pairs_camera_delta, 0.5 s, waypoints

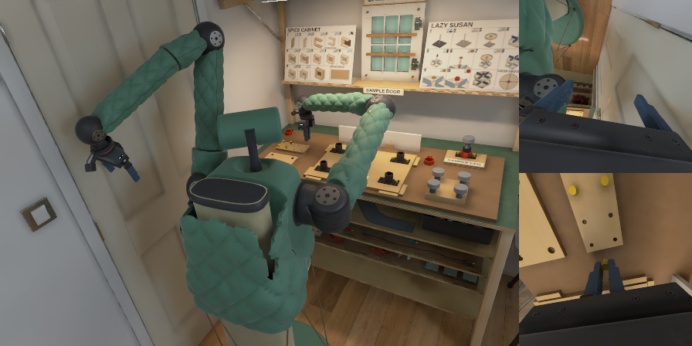R 266 -195 1975, 14 84 52, 53 -50 68, 12. L -471 0 1227, 16 61 77, -88 -27 40, 110. Base. Camera 991, -14 -85 -51

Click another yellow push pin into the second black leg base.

R: position x=+113 y=+57 z=-148 rotation rx=-0.5 ry=+0.1 rz=+0.1 grip=-12 | L: position x=+0 y=+0 z=+0 | base forward=+0 left=+0 turn_left=+0.0
